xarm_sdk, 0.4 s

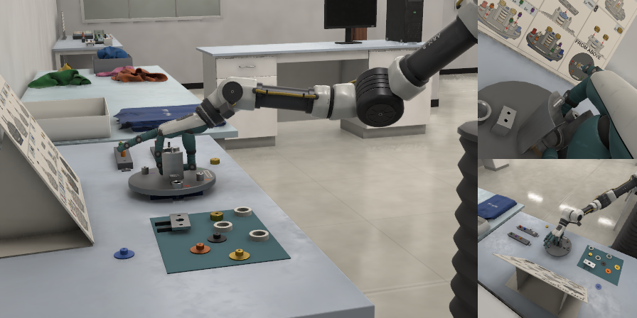R 592 -558 48, 30 0 -95, 95 -12 29, 75, tips 15 13 109, 20 54 124, 4 153 102, -18 145 98, -38 123 85. Base. Camera 746 770 407, -23 -94 -25, -97 24 -2
arm.set_servo_cartesian([591.7, -557.6, 47.5, 162.8, -2.0, 83.5])
arm.set_gripper_position(667)
arm.move_thumb(15.4, 13.2, 108.6)
arm.move_index(20.2, 53.6, 124.2)
arm.move_middle(4.0, 153.4, 102.2)
arm.move_ring(-17.6, 145.1, 97.6)
arm.move_little(-38.3, 123.1, 84.9)
base.move(0.0, 0.0, 0.0)

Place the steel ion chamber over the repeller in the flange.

arm.set_servo_cartesian([591.4, -557.5, 47.0, 162.8, -2.0, 83.5])
arm.set_gripper_position(720)
arm.move_thumb(15.4, 12.7, 108.6)
arm.move_index(19.0, 66.8, 123.0)
arm.move_middle(4.1, 152.6, 102.8)
arm.move_little(-38.0, 122.9, 85.5)
